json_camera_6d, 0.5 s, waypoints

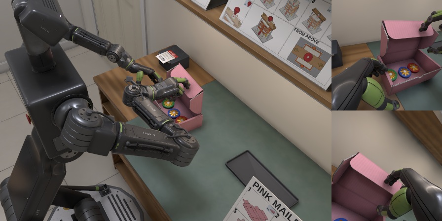R 52 -69 1362, 55 34 76, 69 -69 -20, 58, tips 15 14 125, 23 86 125, 7 88 123, -10 41 64, -21 38 58. L -65 -88 1500, 26 96 10, -92 28 -26, 77, tips 15 -1 124, 21 -94 125, 4 -93 125, -12 -94 122, -28 -95 107. Base. Camera 1893, -1 -70 -72
{"right": {"position": [0.052, -0.069, 1.362], "rotation": [-0.461, -0.637, 0.618, 0.693, -0.694, -0.198], "gripper": 0.058, "thumb": [0.015, 0.014, 0.125], "index": [0.023, 0.086, 0.125], "middle": [0.007, 0.088, 0.123], "ring": [-0.010, 0.041, 0.064], "little": [-0.021, 0.038, 0.058]}, "left": {"position": [-0.065, -0.088, 1.500], "rotation": [0.282, 0.022, -0.959, -0.923, 0.278, -0.265], "gripper": 0.077, "thumb": [0.015, -0.001, 0.124], "index": [0.021, -0.094, 0.125], "middle": [0.004, -0.093, 0.125], "ring": [-0.012, -0.094, 0.122], "little": [-0.028, -0.095, 0.107]}, "base": [0.000, 0.000, 0.000]}

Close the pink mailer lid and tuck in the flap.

{"right": {"position": [0.049, -0.082, 1.346], "rotation": [-0.460, -0.635, 0.621, 0.792, -0.609, -0.036], "gripper": 0.048, "thumb": [0.015, 0.013, 0.125], "index": [0.024, 0.075, 0.126], "middle": [0.006, 0.080, 0.125], "ring": [-0.010, 0.041, 0.066], "little": [-0.021, 0.039, 0.059]}, "left": {"position": [-0.067, -0.081, 1.506], "rotation": [0.310, 0.025, -0.951, -0.923, 0.250, -0.294], "gripper": 0.080, "thumb": [0.015, -0.001, 0.124], "index": [0.016, -0.097, 0.124], "middle": [0.004, -0.094, 0.125], "ring": [-0.012, -0.093, 0.122], "little": [-0.027, -0.095, 0.107]}, "base": [0.000, 0.000, 0.000]}
